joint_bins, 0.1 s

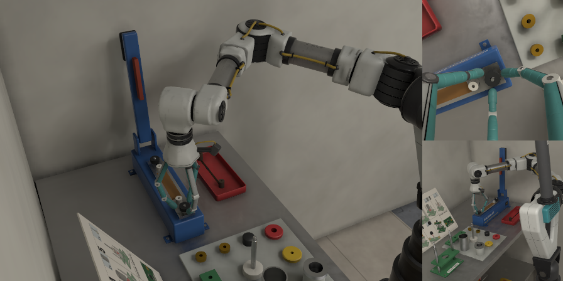R joints 108 54 -100 104 96 -87 13, 609 -278 100, 0 0 -100, 80 59 0, 34, tips 0 -24 199, 20 11 199, -20 12 200. Torso joints 269. Base. Camera 916 564 918, -34 -75 -57, -91 42 -1

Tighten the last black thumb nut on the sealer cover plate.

126 128 130 128 128 127 87 50 128 128 128 128 128 128 128 128 128 128 128 128 128
